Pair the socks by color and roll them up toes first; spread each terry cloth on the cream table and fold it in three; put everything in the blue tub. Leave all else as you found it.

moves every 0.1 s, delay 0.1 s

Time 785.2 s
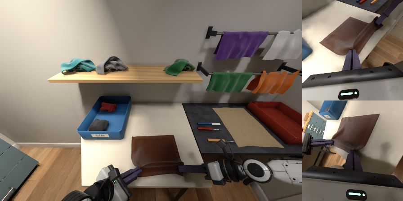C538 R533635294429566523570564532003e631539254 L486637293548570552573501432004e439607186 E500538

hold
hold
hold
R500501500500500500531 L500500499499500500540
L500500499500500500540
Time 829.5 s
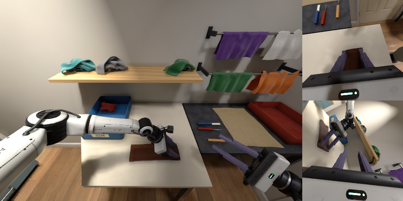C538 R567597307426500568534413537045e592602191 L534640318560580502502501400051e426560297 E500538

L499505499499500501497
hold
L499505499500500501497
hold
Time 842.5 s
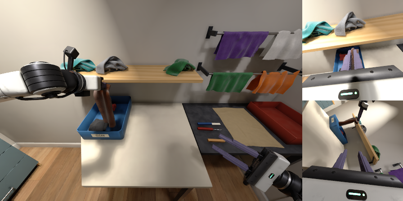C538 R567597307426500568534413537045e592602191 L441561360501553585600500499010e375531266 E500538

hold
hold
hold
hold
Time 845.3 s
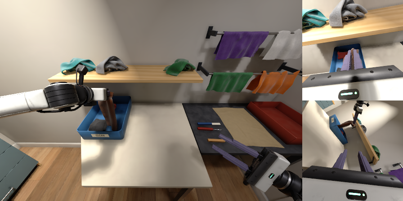C538 R567597307426500568534413537045e592602191 L441576364501553585600500499010e376536268 E500538

L500524503
L500523506499499500500
L500522509
L500521512499499499500
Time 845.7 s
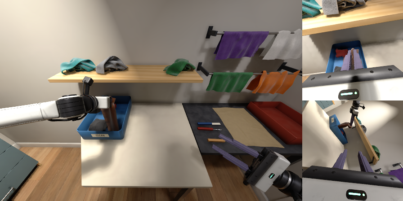C538 R567597307426500568534413537045e592602191 L441587365501553584600500499010e377540270 E500538

L500521513
L500520514499500500500
L499520514
L500520514499499500500
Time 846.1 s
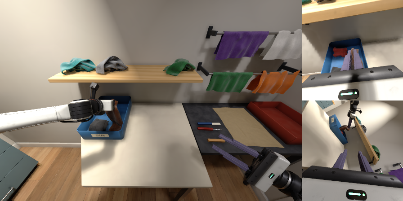C538 R567597307426500568534413537045e592602191 L441596371501555584600500499010e380544273 E500538

L500519514e509504510
L500519515499499500500
L500519515
L500521514499500500500
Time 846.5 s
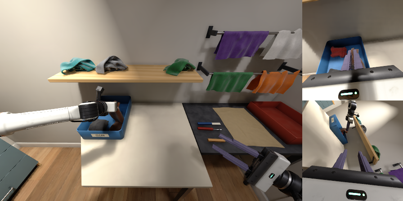C538 R567597307426500568534413537045e592602191 L441604378501556583600500499010e384547277 E500538

L500520514499500500500
L499520514498500500500
L500520514498500500500
L500520514498499500500
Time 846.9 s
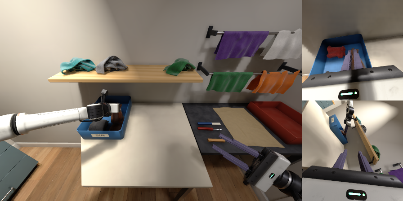C538 R567597307426500568534413537045e592601191 L441614384501557582600500499010e388551281 E500538

L500519515498499500500
L500519515497500500500e515502511
L500519515496500500500
L500517517495499500500
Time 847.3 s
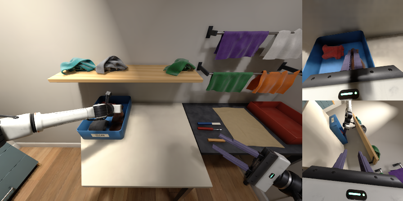C538 R567597307426500568534413537045e592601191 L441623391501561580600500498010e394554285 E500538

L500518517493499500500
L500516518493499500500
L500515518492499500500
L499513519491500500500
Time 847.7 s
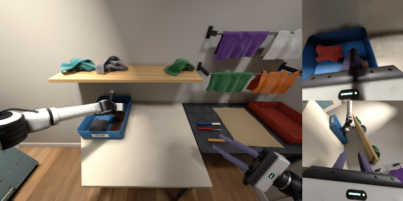C538 R567597307426500568534413537045e592602191 L441631399501568574600500499010e404555291 E500538

L499511520490500500500
L500508517492499500500
L501506511494499500500
hold
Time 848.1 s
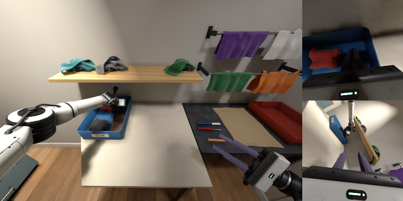C538 R567597307426500568534413537045e592602191 L442635407501577564600500499010e420557297 E500538

hold
hold
hold
L499502500
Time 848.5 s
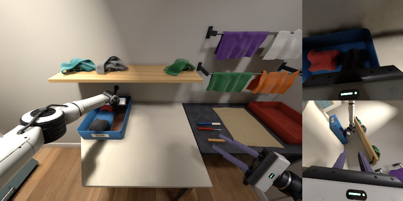C538 R567597307426500568534413537045e592602191 L442636408501579562600500499010e424558297 E500538

L499503500
L500503500
L500503500
hold
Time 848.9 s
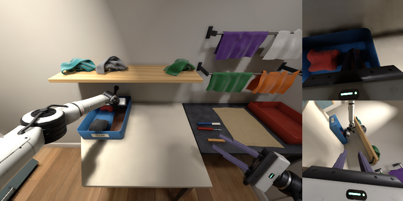C538 R567597307426499568534413537045e592602191 L441636408501578562600500499010e424559297 E500538

L500503500
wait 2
L500503500499500500540
L500503500499500500540
L500503500500499500540
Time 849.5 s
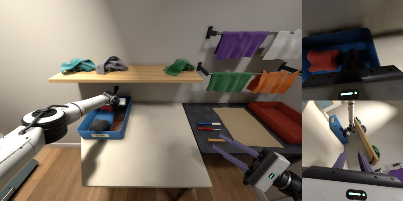C538 R567597307426499568534413536045e592602191 L441637408501579562600500499010e425559297 E500538

L500502500500499500537
hold
hold
hold
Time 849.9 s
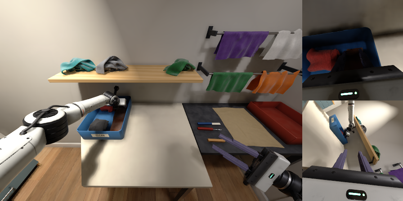C538 R567597307426500568534413537045e592602191 L441637408501579562600500499050e425559297 E500538

hold
hold
L500501500
L500503500
L500504500
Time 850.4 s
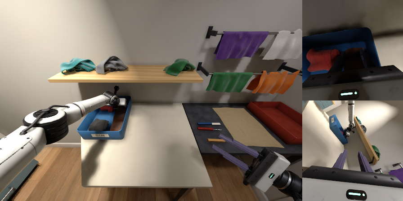C538 R567597307426500568534413537045e592602191 L441637408501579562600500499059e425559297 E500538

L500504500
L500504499
L500504499
hold
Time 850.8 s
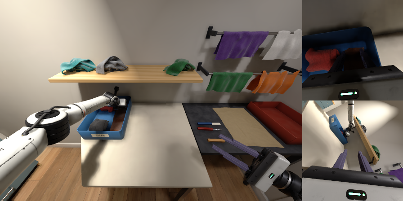C538 R567597307426500568534413537045e592602191 L441638408501578562600499500058e426560297 E500538

hold
L500495498501501501500
L500487496503501501500
L499481492507500501500
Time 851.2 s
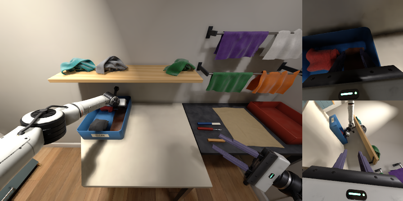C538 R567597307426500568534413537045e592602191 L442636408501578563600500499059e424559297 E500538

L499479485510500501500
L499483476511501500500
L500486470511500499500
L502484471509500499500
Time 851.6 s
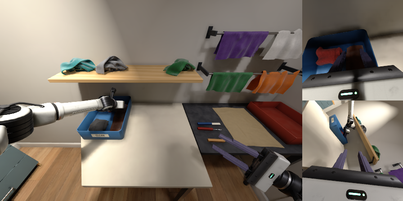C538 R567597307426499568534413537045e592602191 L441629399500567574600501499059e407551293 E500538

L503481474507501499500
L503478476504501500500
L503477477503500500500e483490489
L504476478
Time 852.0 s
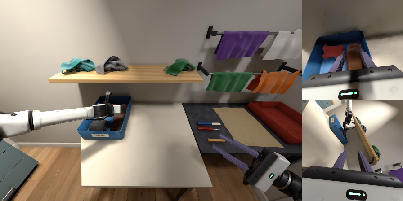C538 R567597307426499568534413537045e592602191 L442620388501560580600501498059e393551285 E500538

L505477478501500500500
L504477479500501500500
L504477479498501500500
L504477478497501500500
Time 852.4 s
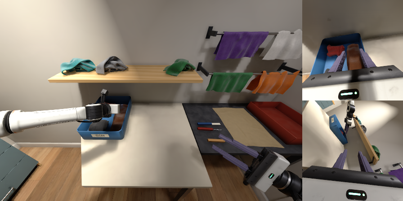C538 R567597307426500568534413537045e592602191 L443609378502559581600501498059e387546280 E500538

L505477478496501500500e492483493
L505477479496501500500e492483494
L505478480497501500500e494486493
L504482484497501500500e495489494
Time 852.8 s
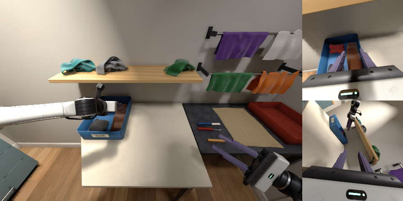C538 R567597307426499568534413537045e592601191 L446599368503563578600500496059e383539277 E500538

L503486489498501500500e497490496
L501493494e499496498
hold
hold
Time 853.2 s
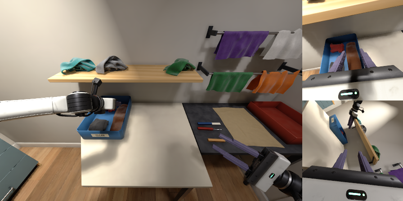C538 R567596307426500568534413537045e592601191 L446593364503565576600501495059e381535274 E500538

hold
L503495494499501500478
L506489488
L508482481498502500500
L510478476497503500500
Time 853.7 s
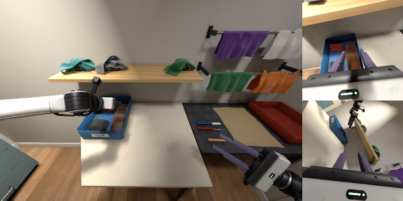C538 R567596307426500568534413537045e593601191 L448591361504565576600500494059e380534274 E500538

L511476473497503500500
L511476473497503501500
L511476474497503500500e497484494
L511477475497503500500
